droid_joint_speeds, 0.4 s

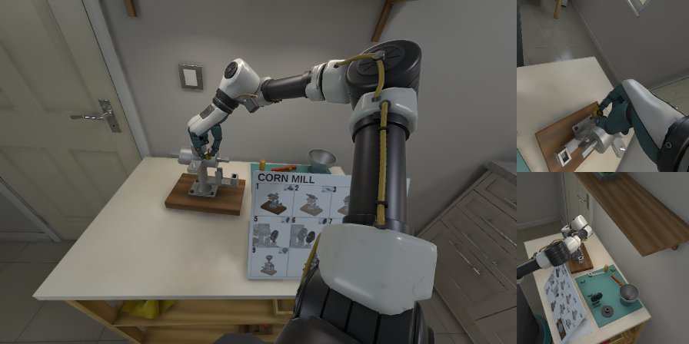R joints -16 125 86 -13 61 89, 479 -350 247, 5 -1 -100, 36 93 1, 6, tips 15 30 124, 16 57 126, 6 45 63, -10 43 56, -22 42 51. Torso joints 260. Base. Head -52 34. Camera 100 -75 549, 45 -65 -62, -78 -62 8

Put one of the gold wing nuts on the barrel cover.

[-0.09, 0.15, 0.14, 0.19, -0.56, 0.49, 1.00, 0.000, 0.000, 0.000, 0.000, 0.000, 0.000, 0.000, 0.000, 0.000, 0.000, 0.000, 0.000, 0.000, 0.000, 0.000, 0.000, 0.000, 0.000, 0.000, 0.00, 0.00]
